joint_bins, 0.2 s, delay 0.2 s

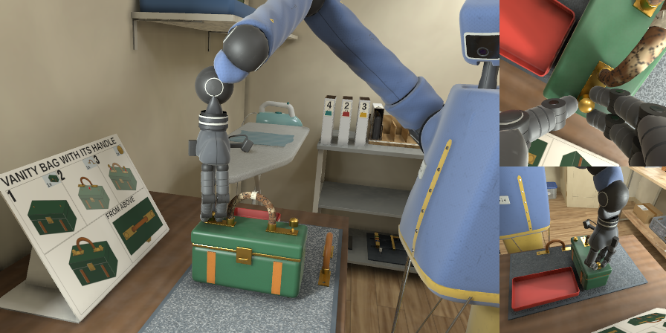R joints 132 -4 -115 95 -57 39 81, 664 235 162, 0 1 -100, -34 94 1, 11, tips 0 -17 176, 15 17 178, -15 15 177. Torso joints 488. Camera 497 1051 496, 10 -96 -27, -99 -12 5

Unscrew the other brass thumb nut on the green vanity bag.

120 131 137 126 114 124 198 27 128 128 128 128 128 128 128 128 128 127
